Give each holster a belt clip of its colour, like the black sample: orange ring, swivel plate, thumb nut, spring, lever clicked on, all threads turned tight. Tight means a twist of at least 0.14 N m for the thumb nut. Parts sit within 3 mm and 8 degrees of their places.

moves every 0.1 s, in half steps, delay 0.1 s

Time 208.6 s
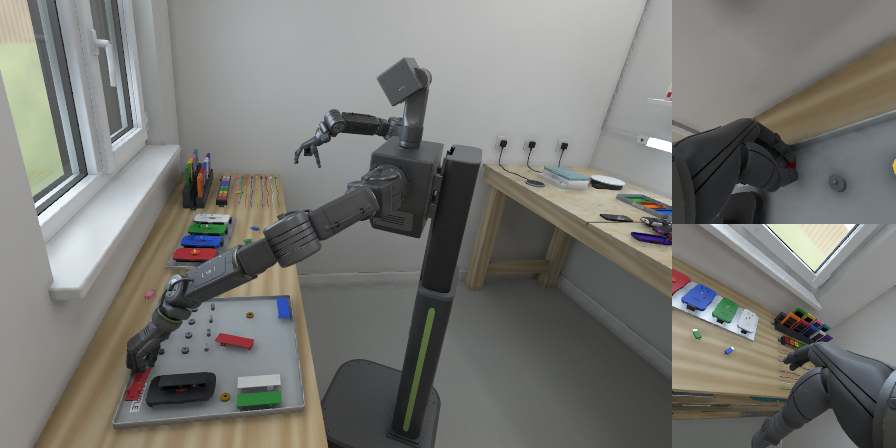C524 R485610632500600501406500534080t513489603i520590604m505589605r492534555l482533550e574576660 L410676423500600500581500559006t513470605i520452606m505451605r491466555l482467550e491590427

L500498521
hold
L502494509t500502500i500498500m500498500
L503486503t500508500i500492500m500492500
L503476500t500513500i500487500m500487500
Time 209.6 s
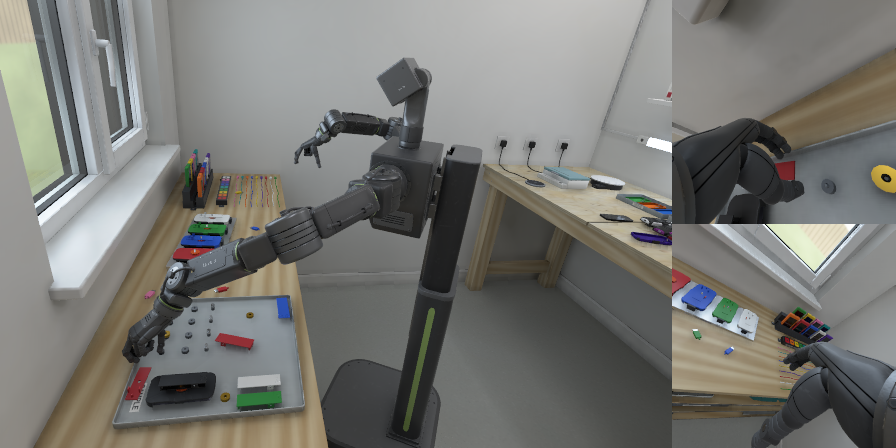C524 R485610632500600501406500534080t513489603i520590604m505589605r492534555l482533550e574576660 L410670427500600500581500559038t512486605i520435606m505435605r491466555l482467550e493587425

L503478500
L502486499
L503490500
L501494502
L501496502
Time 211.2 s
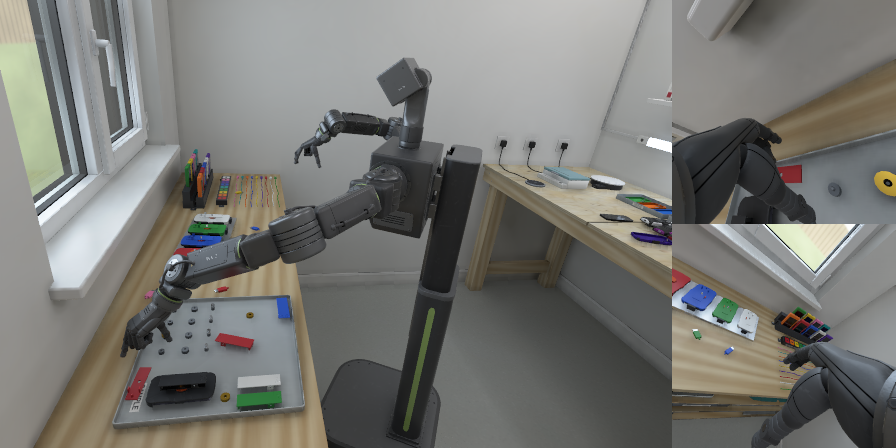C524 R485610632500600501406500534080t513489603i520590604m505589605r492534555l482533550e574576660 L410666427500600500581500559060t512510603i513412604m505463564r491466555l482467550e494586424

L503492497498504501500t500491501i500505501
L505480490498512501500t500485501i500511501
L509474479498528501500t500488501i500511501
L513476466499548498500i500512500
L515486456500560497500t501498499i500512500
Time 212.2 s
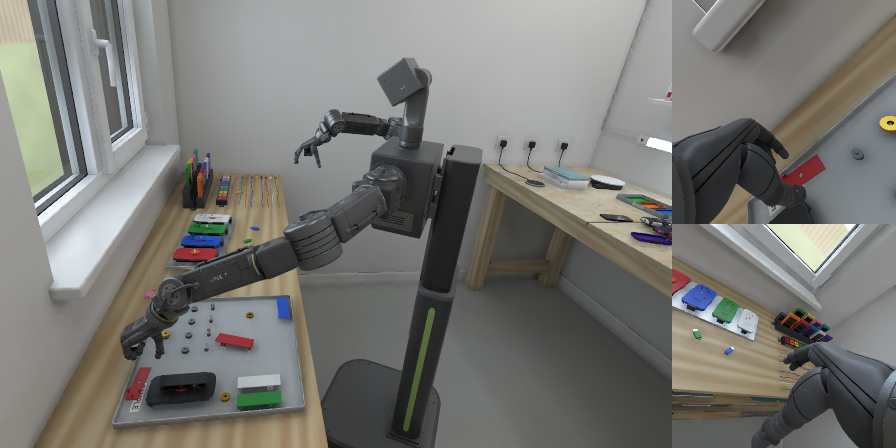C524 R485610632500600501406500534080t513489603i520590604m505589605r492534555l482533550e574576660 L412664417500600500599500515023t513488605i513442606m505464563r491466555l482467550e502586419

Lt500489500i500504500
Lt500495500
Lt500497499i501506499m500500498r500500499l500500499
Lt500498500i500501500m500500499r501500500l500501500
Lt500498500i500501500r500500501
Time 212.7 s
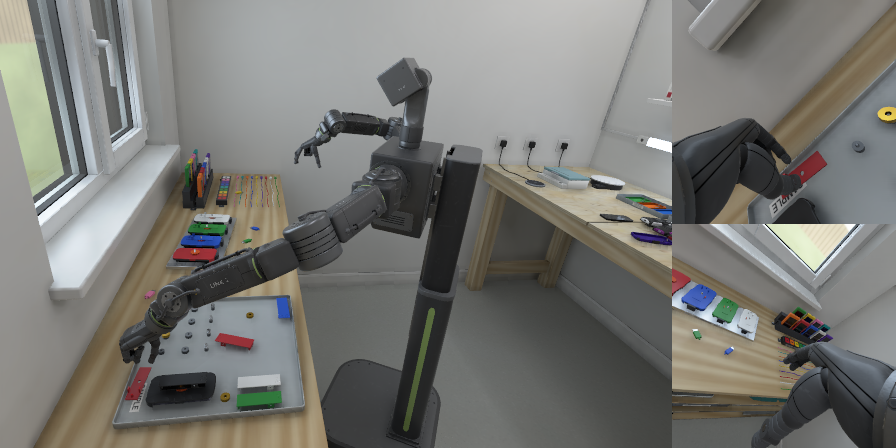C524 R485610632500600501406500534080t513489603i520590604m505589605r492534555l482533550e574576660 L412665416500600499599500511008t513477604i513450605m505463562r492466555l482467549e502586419

Lt500496499i500502499m500500499r500500499l500500499
Lt500497500i500498500m500500501r499500500l500500501
Ll500500501
Lr500500501
hold
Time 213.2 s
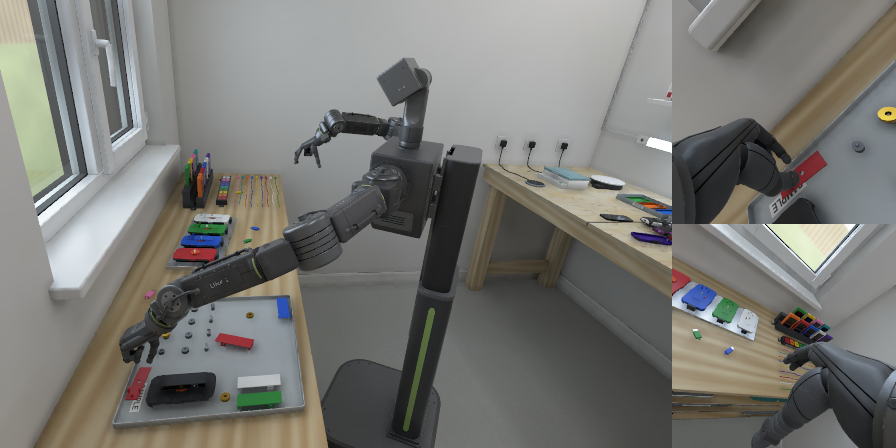C524 R485610632500600501406500534080t513489603i520590604m505589605r492534555l482533550e574576660 L412665416500600499599500511005t513474605i513448605m505463562r491466556l482467550e502586419

Lt499503501i500495501m500500502
Lt499512502i501488503m499499515
Lt500525501i504472501m499483534
Lt501529499m499455538
Lt501522498i505480497m501456525
Lt500513497i504488497
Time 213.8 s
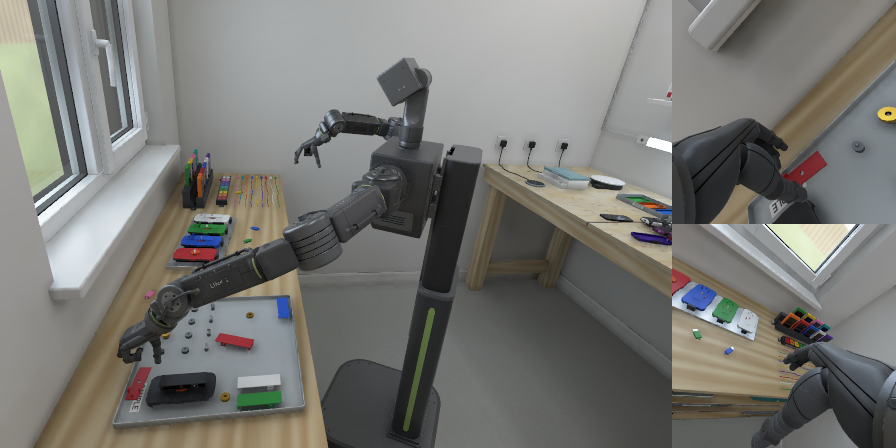C524 R485610632500600501406500534080t513489603i520590604m505589605r492534555l482533550e574576660 L412665416500600499599500511049t513496606i516423607m504446598r492466556l482467550e502586419

Lt500507498m501487500
Lm500491500
hold
L501496504t500493501i500504501m500504500
L499490517t500487501i500509500m500511499
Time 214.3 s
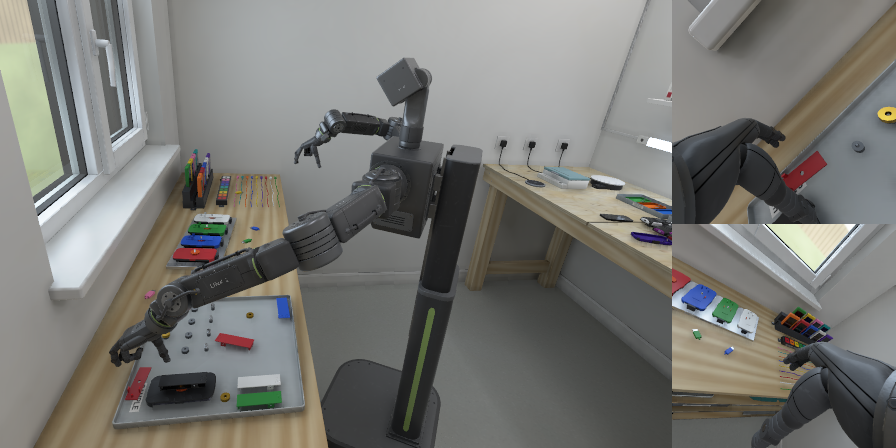C524 R485610632500600501406500534080t513489603i520590604m505589605r492534555l482533550e574576660 L412665416500600499599500511081t513510603i520412605m505412606r492466556l482467550e502586419

L498486531501502502500t499485501i500511500m500510499
L496494538t499488500i500508499m500511500
L496506535t500488500i500509499m500512500
L498510525500502500500t500487500i500511500m500512500
Lt500488500i500512500m500512500
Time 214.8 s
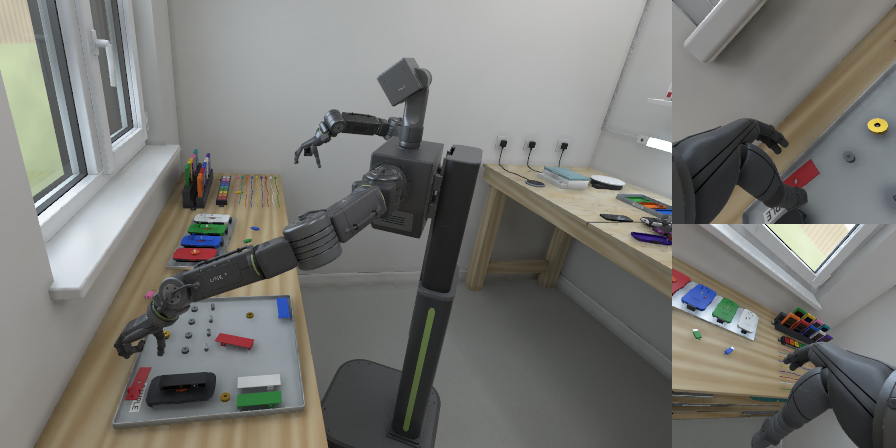C524 R485610632500600501406500534080t513489603i520590604m505589605r492534555l482533550e574576660 L411664421499600500599501511051t512491605i520427605m505428605r492466556l482467550e501586419

Lt500490500i500512500m500512500
Lt500490500i500512500m500512500
Lt500490500i500512500m500512500
Lt500498499i500502499m500502499r500500499l500500499
Lt501495498i499503499m500503499r500500498l500500498
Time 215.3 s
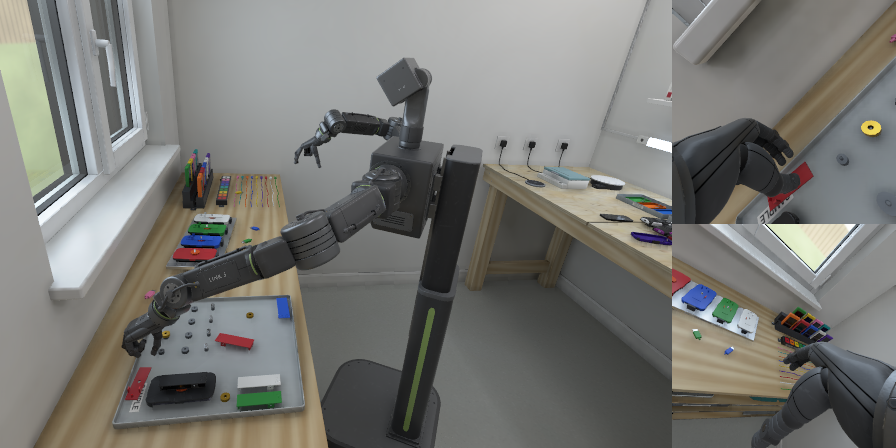C524 R485610632500600501406500534080t513489603i520590604m505589605r492534555l482533550e574576660 L411665422500600500600500510015t512474605i520446606m505447606r492466556l482467550e501586419

L502498499t500498500i500502500m500501500r500500499l501500500
L502500496502498499500t500496500i500503500m500503500l501500500
L503502492t500498500r500500499l500499499
L504504489500496500500t500499500i500502500m500501500r500500501l500500501
L504506486500494500500t500498500i500501500m500501500l500500501
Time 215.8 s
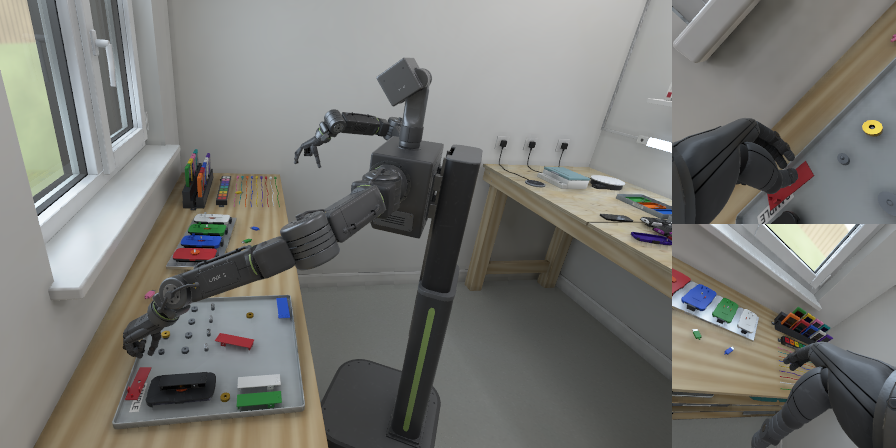C524 R485610632500600501406500534080t513489603i520590604m505589605r492534555l482533550e574576660 L411665422500600500599500511007t513470604i520450605m505451605r492466554l482467549e500586420

L504508483500492500500t500502500i500499500m500500501
L504514480500492500500t500499500i499500500m500501500
L506520482t500497499i500502500m500502499r500500498l500500499
L504524486500496500500i500502500l500500498
L503528492t500501500m500499500r500500501l500500501
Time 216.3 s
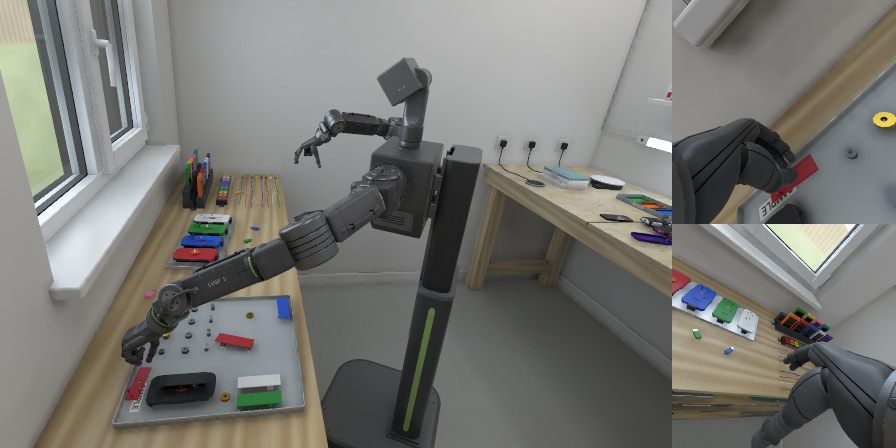C524 R485610632500600501406500534080t513489603i520590604m505589605r492534555l482533550e574576660 L412668418500600500599500515005t513469604i519451605m505452605r492466555l482467550e500587420

L503530497t500503501l500500501
L503528500r500500501
L503522500
L501512502
L501508502
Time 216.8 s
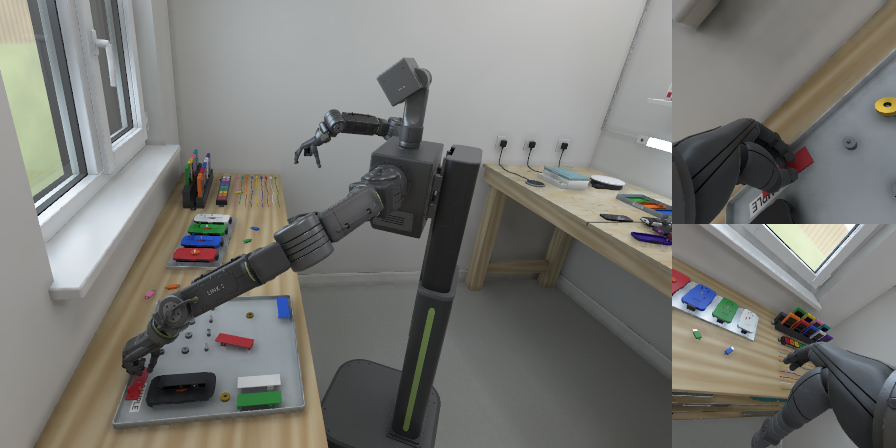C524 R485610632500600501406500534080t513489603i520590604m505589605r492534555l482533550e574576660 L412674417500600501599500516006t513470604i520452605m505451605r492466556l482467550e497589422

L501506502
L503508500
hold
L501502502
L499498508
